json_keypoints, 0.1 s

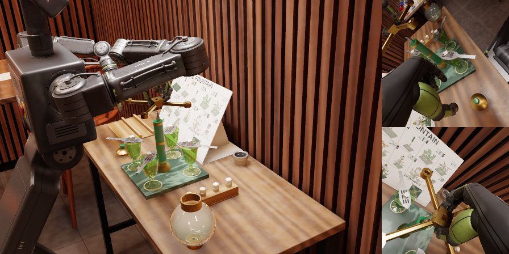R 365 29 300, 1 0 -100, 100 -1 1, 31, tips 15 23 124, 23 70 125, 6 70 125, -10 43 56, -22 42 50. L 298 279 214, 0 0 -100, 0 100 0, 30, tips 15 -16 125, 15 -78 126, 7 -44 74, -10 -40 66, -21 -39 60. Base. Camera -186 -1270 858, 42 80 -43, 87 -49 -7
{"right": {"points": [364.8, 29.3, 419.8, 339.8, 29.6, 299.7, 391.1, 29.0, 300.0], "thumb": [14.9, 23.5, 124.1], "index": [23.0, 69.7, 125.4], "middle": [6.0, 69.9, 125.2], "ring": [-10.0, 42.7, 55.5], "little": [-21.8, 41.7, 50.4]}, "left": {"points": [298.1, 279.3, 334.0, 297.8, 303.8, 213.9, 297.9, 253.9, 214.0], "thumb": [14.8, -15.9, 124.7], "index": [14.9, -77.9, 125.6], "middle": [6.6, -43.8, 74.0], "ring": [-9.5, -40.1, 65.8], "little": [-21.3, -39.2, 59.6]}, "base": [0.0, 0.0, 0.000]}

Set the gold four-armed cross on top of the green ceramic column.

{"right": {"points": [362.6, 37.7, 418.8, 345.1, 38.3, 298.7, 381.5, 38.0, 298.9], "thumb": [16.0, 39.1, 120.1], "index": [22.3, 60.8, 123.4], "middle": [5.6, 63.0, 123.2], "ring": [-10.5, 42.2, 55.8], "little": [-21.4, 41.7, 50.3]}, "left": {"points": [298.2, 278.2, 334.2, 297.9, 303.0, 214.1, 298.0, 253.0, 214.2], "thumb": [14.9, -15.7, 124.7], "index": [15.0, -77.9, 125.6], "middle": [6.6, -43.8, 74.1], "ring": [-9.6, -40.1, 65.4], "little": [-20.7, -39.1, 58.9]}, "base": [-0.2, -0.1, 0.000]}
